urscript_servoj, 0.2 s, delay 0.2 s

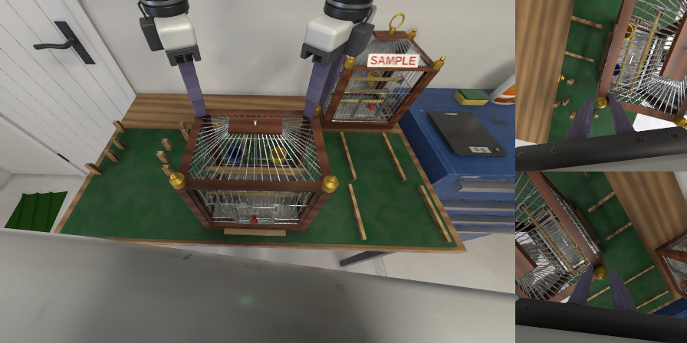R joints 113 19 -101 81 -68 90 6, 497 -77 1079, 0 0 -100, 81 -59 0, 34. L joints 111 39 -97 94 -73 95 -5, 471 182 1080, -1 0 -100, -87 -50 1, 34. Torso joints 394. Base. Head 7 57. Camera 139 8 1349, 54 7 -84, 12 -99 0
servoj([1.9662, 0.3390, -1.7687, 1.4106, -1.1954, 1.5698, 0.0989]) # right
rq_move(187) # right
servoj([1.9332, 0.6735, -1.6868, 1.6485, -1.2734, 1.6615, -0.0792]) # left
rq_move(188) # left
set_torso([0.394])
set_base([0.000, 0.000, 0.0000])
set_head([0.1217, 0.9984])

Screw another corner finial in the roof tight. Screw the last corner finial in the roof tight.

servoj([1.9093, 0.3498, -1.6834, 1.4101, -1.2563, 1.6225, -0.7301]) # right
servoj([1.9946, 0.6656, -1.7682, 1.6557, -1.2367, 1.6155, 0.7509]) # left
set_base([0.000, 0.000, 0.0002])
set_head([0.1201, 0.9977])
